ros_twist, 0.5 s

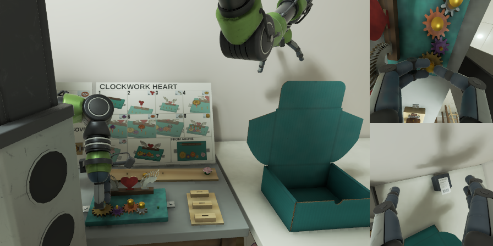R 730 -423 348, 56 -20 -81, 21 -91 37, 126, tips 0 -75 146, 12 74 147, -12 74 147. L 149 -13 32, 0 0 -100, -88 -47 0, 6, tips 0 13 129, 12 -11 131, -12 -11 130. Base. Camera -356 -356 463, 91 24 -33, 27 -96 3

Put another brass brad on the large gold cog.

right_twist: {linear: {x: 0.000, y: 0.000, z: 0.000}, angular: {x: 0.00, y: 0.00, z: 0.00}}
right_gripper: {position: 0.126}
right_thumb: {thumb_x: 0.000, thumb_y: 0.000, thumb_z: 0.000}
right_index: {index_x: 0.000, index_y: 0.000, index_z: 0.000}
right_middle: {middle_x: 0.000, middle_y: 0.000, middle_z: 0.000}
left_twist: {linear: {x: 0.001, y: 0.001, z: 0.001}, angular: {x: 0.00, y: 0.00, z: 0.00}}
left_gripper: {position: 0.012}
left_thumb: {thumb_x: 0.000, thumb_y: 0.013, thumb_z: 0.004}
left_index: {index_x: 0.000, index_y: -0.011, index_z: 0.001}
left_middle: {middle_x: 0.000, middle_y: -0.012, middle_z: 0.004}
cmd_vel: {linear: {x: 0.000, y: 0.000}, angular: {z: 0.000}}
